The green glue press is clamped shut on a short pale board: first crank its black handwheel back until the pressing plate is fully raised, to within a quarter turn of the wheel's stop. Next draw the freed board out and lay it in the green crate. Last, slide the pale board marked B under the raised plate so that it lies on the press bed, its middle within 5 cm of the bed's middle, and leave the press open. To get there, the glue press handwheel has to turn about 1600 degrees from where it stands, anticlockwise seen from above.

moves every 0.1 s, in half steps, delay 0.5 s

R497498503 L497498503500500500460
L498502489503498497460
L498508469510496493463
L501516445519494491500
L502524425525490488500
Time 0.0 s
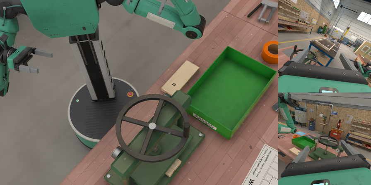C558 R388754453596506474478464409110e296833483 L489717480471506405407473527110e544797528

L505530417527488488500
L508532420526488490500e525414539
L513534423524488491500e516422520
L519538420526488493500e502450476
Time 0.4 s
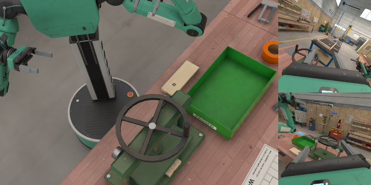C558 R388754453596506474478464409110e296833483 L490719473474515405406475522060e546793532

L520544416526486493500
L521550413526486493500
L522554412524486494500
L525556417523486495500
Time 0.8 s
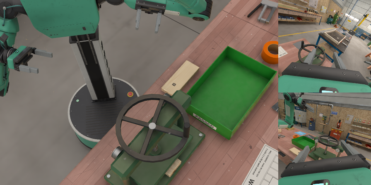C558 R388754453596506474478464410110e296833483 L492726455484535408403479509060e552776540

L527558423521486494500
L531562428520486495500
L533564426517486495500
L534568428516488496500
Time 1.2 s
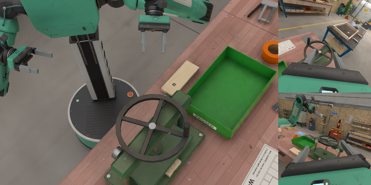C558 R388754453596506474478464409110e296833483 L498737435495553415401483496060e548775525

L534570431513488496500
L537572434511488498500
L537572436510488496500
L536574439507490496500
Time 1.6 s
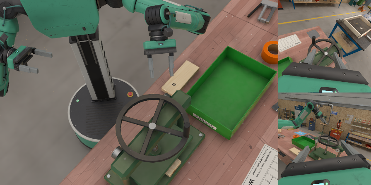C558 R388754453596506474478464410110e296833483 L505751418505566425402488483060e544778514

L536574439506492497500
L536572442504494496500
L532570446503494494500
L524556456
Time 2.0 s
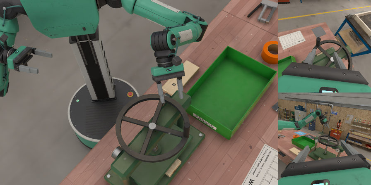C558 R388754453596506474478464409110e296833483 L513767403513572432404492474060e540782508

L516542467499498496500
L509528478497498494500
L505520485497498494500
L500508492
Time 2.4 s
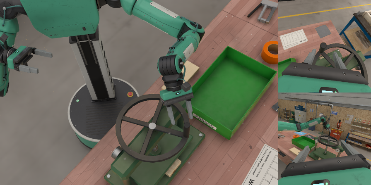C558 R388754453596506474478464409110e296833483 L521783390518575436405497469060e536786504

L499500499
hold
L498496504500500500460
L497496503500500500460
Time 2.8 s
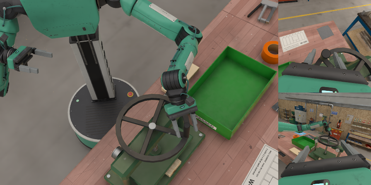C558 R388754453596506474478464409110e296833483 L525791384522574436405500467060e534788502

L497496503500500500460
L497496503500500500461
hold
hold
hold
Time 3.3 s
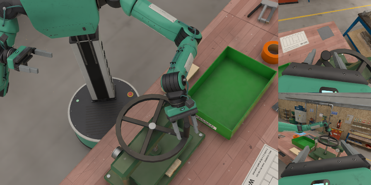C558 R388754453596506474478464409110e296833483 L525791384522574436405500467050e534788502

hold
L503498527500502500506
L509498557
L507498594
L498496616
L478496624
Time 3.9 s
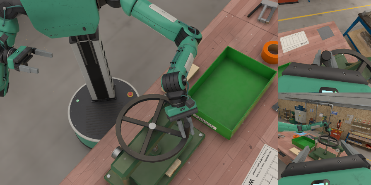C558 R388754453596506474478464409110e296833483 L525791384522574436406500467024e534788502

L460496619
L438496606
L420496593
L402496577
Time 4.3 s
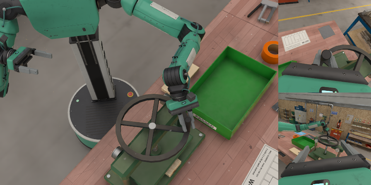C558 R388754452596506474478464409110e296833483 L527791396522573436406500467024e543787516

L389496559e488518475
R492500500 L377496537e474538442
L366496514
L363496487
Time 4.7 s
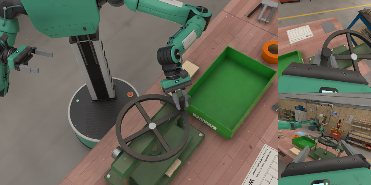C558 R389754453596507474478464409110e296833483 L519791419523573436406500467024e549783532

L370498465
L383498444
L399498432
R501500501 L413500420
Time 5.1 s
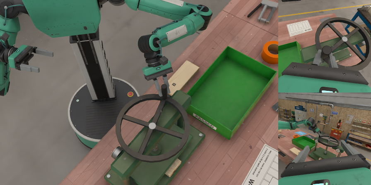C558 R389754454596507474478463410110e296833483 L499791432523574436406500466023e545788523

L426500411
L440500400
R497498503 L453500391
L475500384
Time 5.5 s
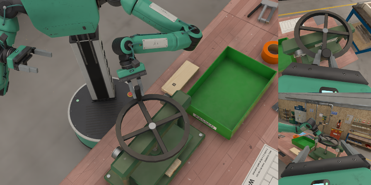C558 R387754453596506474478464409110e296833483 L470791424522574436406500467024e529795499

L495500382
L519500385
L537500390
L559500399e481486482
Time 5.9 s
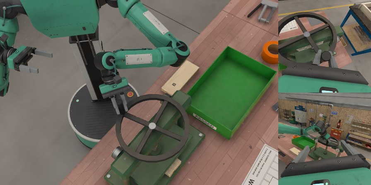C558 R388754453596506474478464409110e296833483 L459791407522574436406500467024e515794483

L577500413
L596500427
L613500445
L629500471
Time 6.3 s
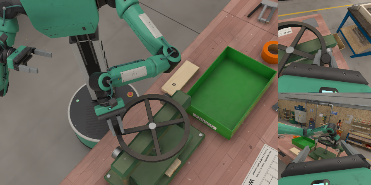C558 R387754453596506474478464410110e296833483 L461791379522574436405500468024e507790476

L639500494499500499500
L643498522
L638498546
L623496568
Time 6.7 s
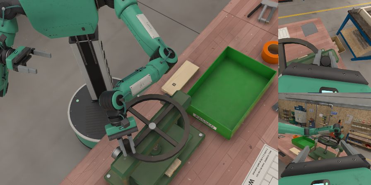C558 R386754453596506474477464409110e296833483 L473791364521574436405500468024e507786474

L603494579
L578494588
R493498501 L565494595
L548494603
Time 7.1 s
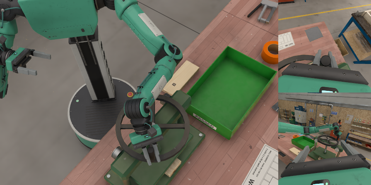C558 R387755452596506474478464409110e296833482 L499791360522574436406500467024e517785481

R497498503 L535494612
R500498506 L519496624
L499496629
L475494624
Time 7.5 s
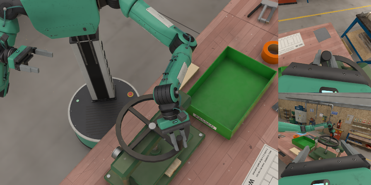C558 R388754453596506474478464409110e296833483 L520791376522573436405500468024e532786498

L454494616
L434494602
L414494590503502500500
L396494574
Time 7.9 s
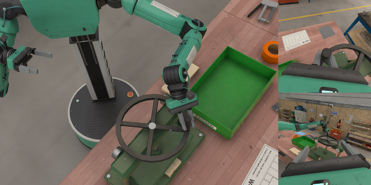C558 R388754453596506474478464409110e296833483 L527791398522573435406500467024e545785519

L382494554
L369494528
L361494503
L362496474
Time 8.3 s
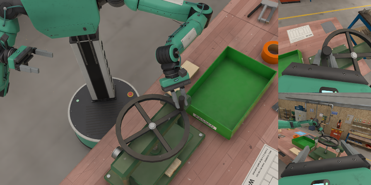C558 R389754453596507474478464409110e296833483 L516792423523573436406500466024e550780533

L370498453
L387500436
L404500425
L420500416
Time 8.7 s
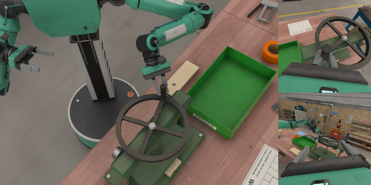C558 R389754454596507474478463410110e295833483 L497791434524574437406500465023e545786522

R501498504 L433500407
L448500396
L464500387
L482500383
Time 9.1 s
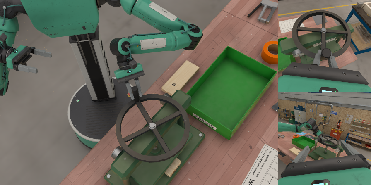C558 R387754453596506474478464409110e296833483 L468791422522574436406500467024e530792497

R499498501 L502500384
L524500388e466490472
L544500394
L565502405
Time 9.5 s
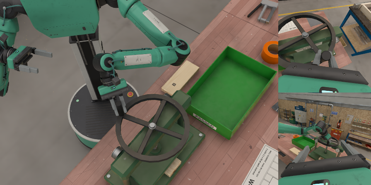C558 R388754453596506474478464409110e296833483 L458791405522574436406500467024e516791482

R501500501 L583502416
L602502433
L615502454
L628500477
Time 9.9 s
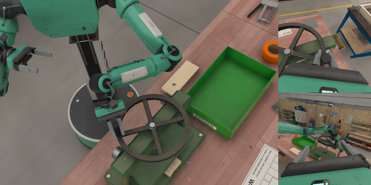C558 R387754453596506474478464410110e296833483 L460791380522574437405500468024e508788475

L639500500
L643500528
L632498552
L616498572
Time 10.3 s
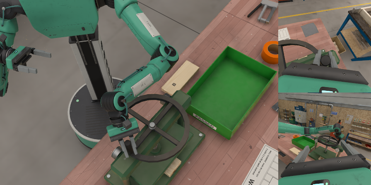C558 R386755452596506474477464409110e295833483 L478791361522574436405500468024e508784474

L597496585
R496498504 L577496592
R496498501 L561496599
R496498501 L542496608
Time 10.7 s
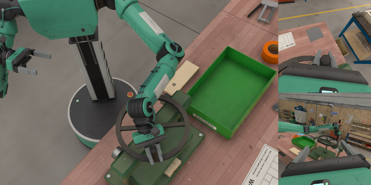C558 R388755452596506474478464409110e296833483 L505791362522574436405500467023e519783482

R497498503 L529496617
L510496624
L491496626
L467496620
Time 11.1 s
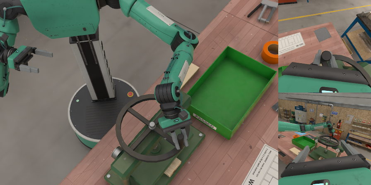C558 R388754453596506474478464409110e296833483 L521791377522573436405500467024e534784500

L449494610
L443494585
L445494561
L460494534
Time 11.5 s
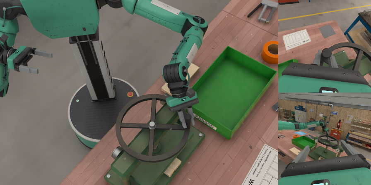C558 R388754453596506474478464409110e295833483 L526791400522573436405500467024e546782521

hold
hold
L487494501
L484494504
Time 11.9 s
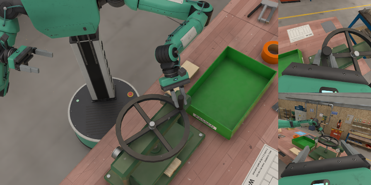C558 R389754453596507474478464409110e295833483 L518792421523573436406500466024e550778533

L465494516
L441494530
L408494539
L382494535
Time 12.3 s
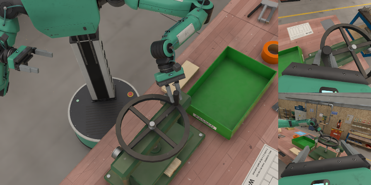C558 R388754453596507474478464409110e295833483 L517792423522574436406500467023e550778534

R490500498 L364494514
R489502494 L359496488
R489502491 L366496463
L378498444
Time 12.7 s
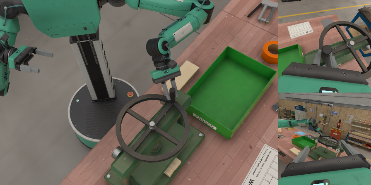C558 R389754454596507474478464410110e295833483 L509792429524574437406500465024e550779533

L397500429
L411500419
L427500409
L442500401
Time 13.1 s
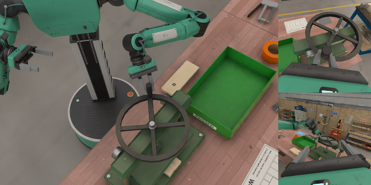C558 R388754454596506474478464410110e295833484 L482791432522574437406500466024e541787512

L460500392
R497500500 L474500383
R497500500 L495500382
L515502386
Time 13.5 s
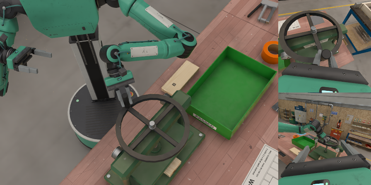C558 R388754453596506474478464409110e296833483 L463791415522574436406500467024e524790490

L536502391
L554502399
L574502410
L592502423
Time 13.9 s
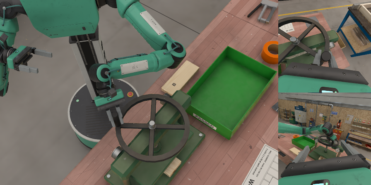C558 R388754453596506474478464409110e296833483 L457791392522574436406500467024e513788479

L608502443
L620502462
L633500488
L640500512
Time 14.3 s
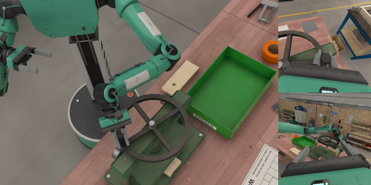C558 R387754453596506474478464410110e295833483 L466791370522574436405500468024e508784474

L637500539
L626498560
L607498578
L587496586
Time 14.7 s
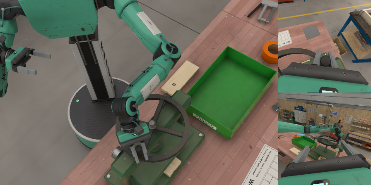C558 R387755452596506474478464409110e295833483 L490791359522574436405500468024e512781476

R497498503 L571496595
L557496603
R499498501 L539496613
L523496623
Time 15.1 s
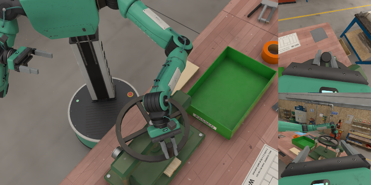C558 R388754453596506474478464409110e296833483 L516791370522573436405500467024e526782489

L501496625
R497498506 L479496622
L457496616
L438496606
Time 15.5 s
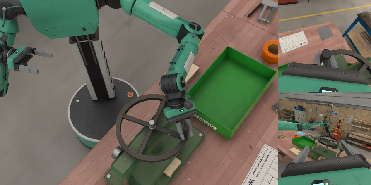C558 R388754453596506474478464409110e295833483 L525791388522573436405500468023e540782508

L416496591
L398496578
L382496554
L370496530
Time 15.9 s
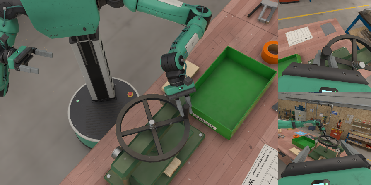C558 R389754453596507474478464409110e295833483 L523791412522573435406500467023e549778529

L358496502
L358496478
L370498456
L384500439
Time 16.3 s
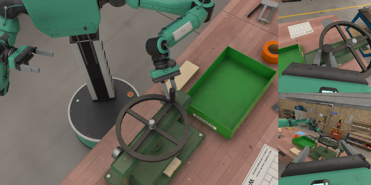C558 R389754454596507474478463410110e295833483 L508791430525573437407501464024e550777533

L404500428
R504498504 L417500419
L431500408
R500498503 L445500399
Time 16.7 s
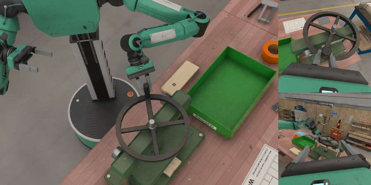C558 R387754454596506473477464410110e295833484 L480791430522574436406500467023e540785511

R497500500 L459500388
L476500383
L499500384
L519500388
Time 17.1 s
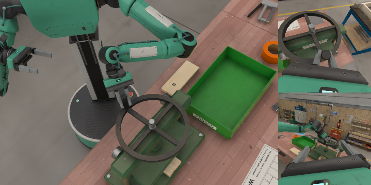C558 R388754453596506474478464409110e295832483 L462791414522574436406500467024e524788489

R500498503 L541500394
L561500401
L581500414
L598502429
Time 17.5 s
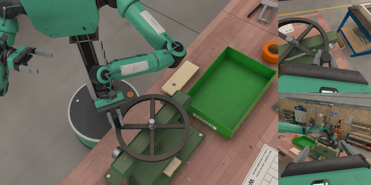C558 R388754453596506474478464409110e295833483 L458791390522574437406500467024e513786478

R504498502 L614502449
L627500472
L639500497
L642500521
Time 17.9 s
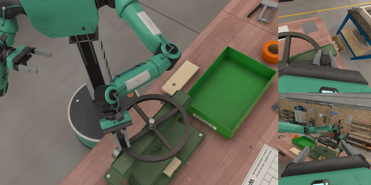C558 R387754453596506474478464409110e295832483 L470791367521574436405500468023e509783474

L634498548
L619498567
L599496580
L580496590
